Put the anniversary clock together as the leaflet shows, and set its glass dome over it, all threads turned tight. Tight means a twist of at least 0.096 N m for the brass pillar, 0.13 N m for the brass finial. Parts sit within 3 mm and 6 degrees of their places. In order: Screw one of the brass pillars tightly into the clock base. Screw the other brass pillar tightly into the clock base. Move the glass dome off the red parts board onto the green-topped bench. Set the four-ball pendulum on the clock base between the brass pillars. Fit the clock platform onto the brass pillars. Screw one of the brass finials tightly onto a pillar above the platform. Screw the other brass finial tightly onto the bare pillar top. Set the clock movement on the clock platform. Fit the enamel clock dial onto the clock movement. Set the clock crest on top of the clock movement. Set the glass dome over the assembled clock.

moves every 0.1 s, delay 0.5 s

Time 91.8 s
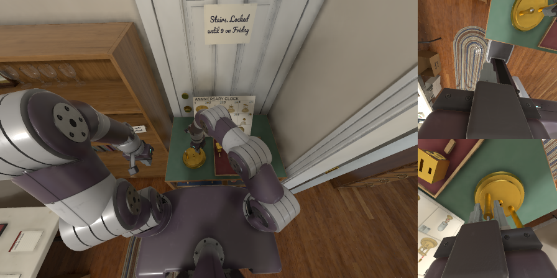C558 R481702356500600500452500412029e501591322 L432648309500600500600500504000e443535270

R512460499499491499500
R519473498498483500497
R525483498498473501500
R530490498498466500500
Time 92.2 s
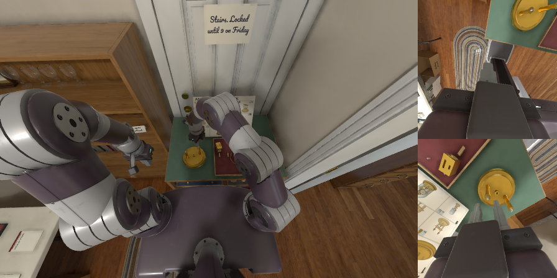C558 R482676356499600500452500412029e506570315 L432648310500600500600500504000e443535270

R534496497497463500500
R538499497497462500495 L499501499
R540500497497462499500 L506502502500497499500
R541500497497462499500 L517503506501493499500
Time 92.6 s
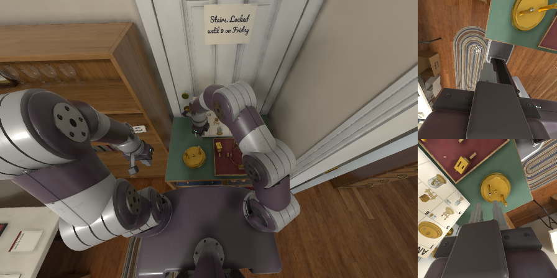C558 R490663356498600499475499403026e513560311 L432648310500600500600500504000e443535270

R541500497497462499500 L531505511501487498500
R541500497497462498496 L543506515502483497500
R541501497497462497500 L551507518502480496500
R541501497497462497500 L555507519503479495500
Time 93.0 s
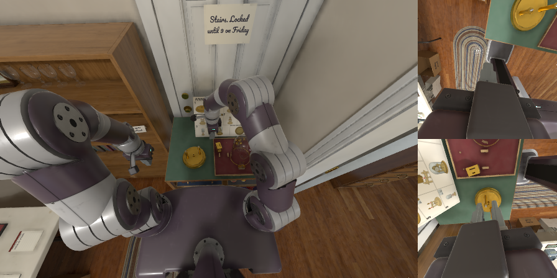C558 R506662356499600495530495405021e522557311 L433648310500600500600500506000e443535271

R541500498498462497500 L556507520503478495500
R541500499499462497495 L557507520503478495500
R541500498499462497500 L557507520504478495500
R541500498499462496500 L557507520504478495500
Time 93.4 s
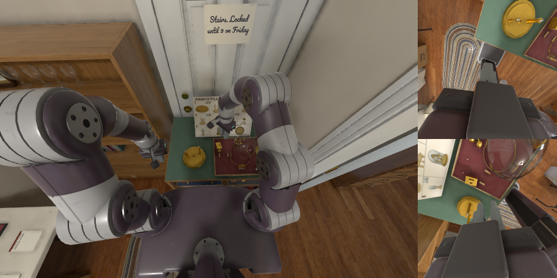C558 R524662355504600492577491436017e529555312 L451650317501600502596498529000e447536275

R541500498499462496500 L558507521504478495500
R540500499499462496497 L558507521504478496500
R540500500500462496500 L557507520504478496500
R540500499501462496500 L556507520504477497500
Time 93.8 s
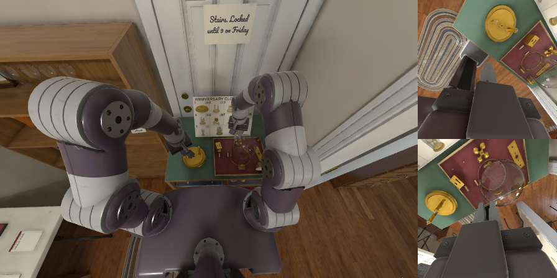C558 R542662355511599495599488487012e537553310 L475653326503600508581493558000e456539283

R540499499502462496500 L556506521504477498500
R539499499502461496500 L557506521505478498500
R539500500502462496500 L556506520505478498500
R539500500502462496492 L555507520505478498500
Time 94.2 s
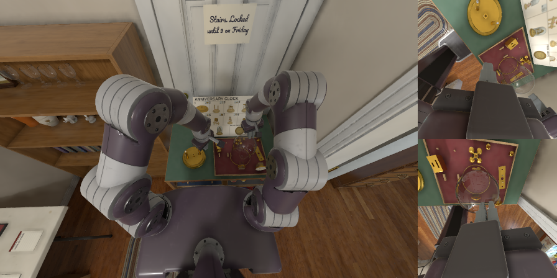C558 R558661355516599500592485536008e542552309 L497656335503599513561488578000e466543288

R538500500502462497500 L551507519504480499500
R537499499503464497500 L545506516504482499500
R529500499502471497500 L533504511503486499500
R519499499502480498500 L520503506503491499500
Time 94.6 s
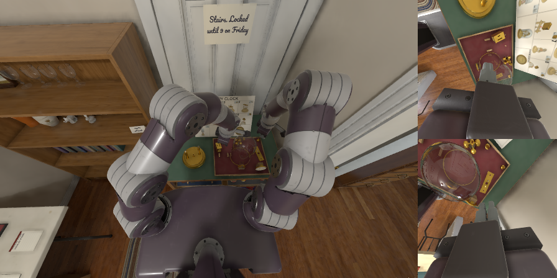C558 R575661356516598512558481579008e551550306 L521658344498598519532482593000e481552294

R508499499501489499500 L508501502502496499500
L500500500
R497500499500499499500
hold
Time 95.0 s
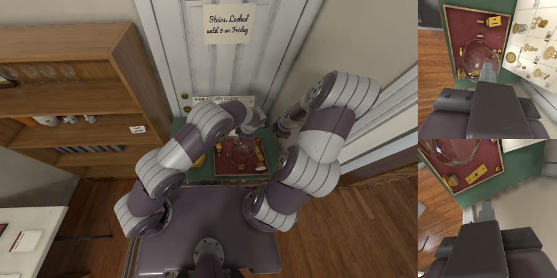C558 R592661356508597523505476597000e563550303 L543661353491597523502477597000e497568299

hold
L499501498
hold
hold
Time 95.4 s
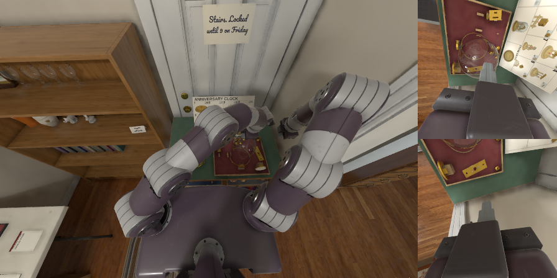C558 R595661356507597525495475597000e566550302 L546661354491597524499476597000e499571300

hold
hold
hold
R497499500
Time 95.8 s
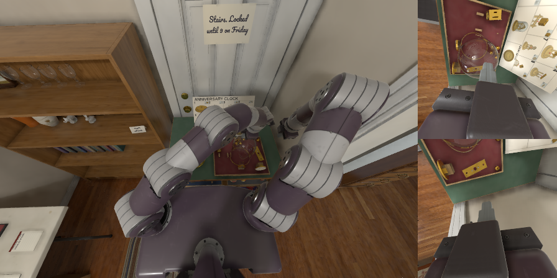C558 R595661356507597525495475597000e565550302 L546661354491597524499475597000e499571300

hold
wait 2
B500504500
B500517500
B500532501
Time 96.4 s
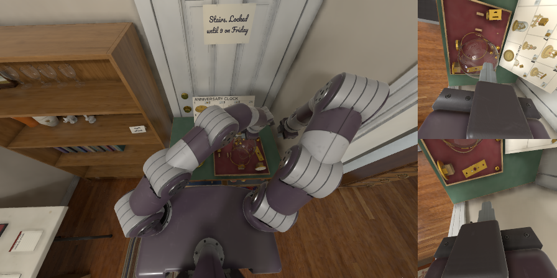C558 R595661356507597525495475597000e565550302 L546661354491597524499475597000e500571300

B500542501
L486499501 B501541500
B501532500
B501516500
hold
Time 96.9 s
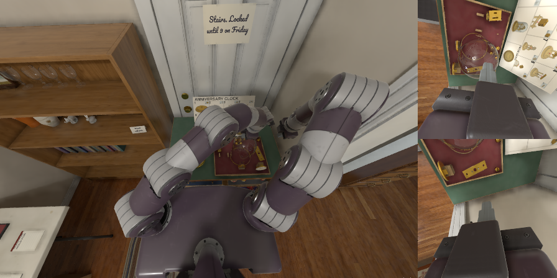C558 R594662357506597525495475597000e562550303 L545661354491597524499475597000e496571300

hold
hold
hold
hold
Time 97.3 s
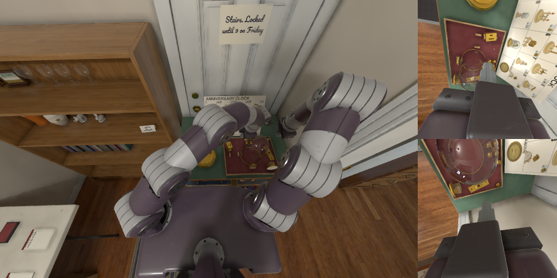C558 R596660358508596525494475597000e569551304 L547661356492597524498476597000e503572302

hold
hold
L503502499500500501500
hold
